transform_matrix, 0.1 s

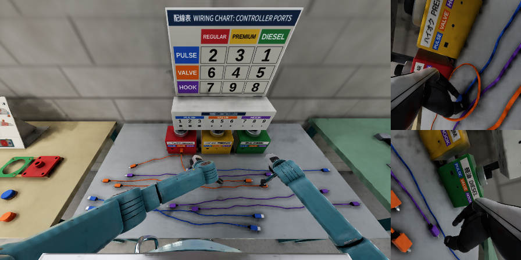R 429 -382 63, 2 -43 -90, 100 2 1, 16, tips 15 25 124, 15 68 125, 7 44 74. L 452 21 15, 0 42 -91, -100 -1 0, 2, tips 15 -34 124, 16 -60 126, 6 -44 74. Base. Head 0 46. Camera 119 0 662, 69 0 -72, 0 -100 0
right matrix: -0.012 1.000 0.019 0.429 0.904 0.019 -0.427 -0.382 -0.427 0.012 -0.904 0.063; gripper: 0.016; thumb: 0.015 0.025 0.124; index: 0.015 0.068 0.125; middle: 0.007 0.044 0.074
left matrix: 0.008 -1.000 0.002 0.452 -0.906 -0.006 0.423 0.021 -0.423 -0.005 -0.906 0.015; gripper: 0.002; thumb: 0.015 -0.034 0.124; index: 0.016 -0.060 0.126; middle: 0.006 -0.044 0.074
base: 0.000 0.000 0.000
head: 0.000 0.803

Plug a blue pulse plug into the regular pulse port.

right thumb: 0.016 0.025 0.124; middle: 0.006 0.043 0.074
left matrix: -0.039 -0.999 0.004 0.451 -0.909 0.037 0.415 0.022 -0.415 0.012 -0.910 0.026; gripper: 0.000; thumb: 0.018 -0.059 0.113; index: 0.021 -0.035 0.115; middle: 0.006 -0.043 0.071
